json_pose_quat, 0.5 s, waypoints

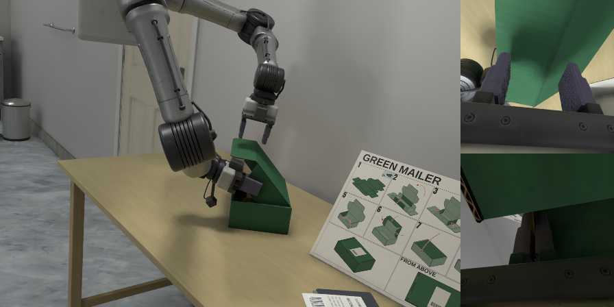R 388 -108 123, 94 -15 -29, 16 99 2, 2. L 383 19 234, -14 0 -99, 99 -10 -13, 60. Base. Camera 159 -1278 542, 12 96 -27, 99 -9 11
{"right": {"position": [0.388, -0.108, 0.123], "rotation": [0.593, 0.072, 0.801, -0.039], "gripper": 0.002}, "left": {"position": [0.383, 0.019, 0.234], "rotation": [0.044, -0.740, -0.669, 0.052], "gripper": 0.060}, "base": [0.000, 0.000, 0.000]}

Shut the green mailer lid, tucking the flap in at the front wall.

{"right": {"position": [0.388, -0.108, 0.122], "rotation": [0.594, 0.073, 0.800, -0.037], "gripper": 0.000}, "left": {"position": [0.378, -0.013, 0.230], "rotation": [0.060, -0.751, -0.656, 0.054]}}
